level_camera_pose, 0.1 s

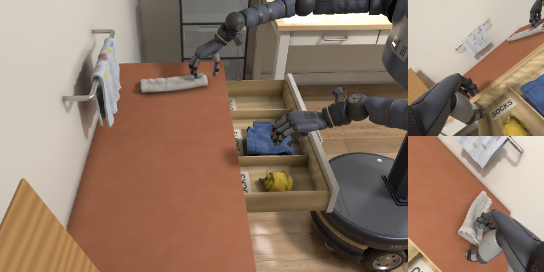R 7 763 1314, -6 100 -2, -96 -6 -27, 60, tips 15 9 124, 21 84 125, 4 84 125, -13 85 122, -28 87 109. L 234 728 875, -42 91 2, 90 42 -5, 36, tips 15 -22 124, 21 -72 125, 4 -72 125, -12 -72 122, -28 -74 109. Base. Camera 1550, 0 63 77, 100 0 0
R502691578494600498404494473060t500500500i500500500m500500500r500500500l500500500 L559682469458591502590542495036t500500500i500500500m500500500r500500500l500500500 B500500500

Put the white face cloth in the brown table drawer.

R502693579494600498404494474059 Lm499500500
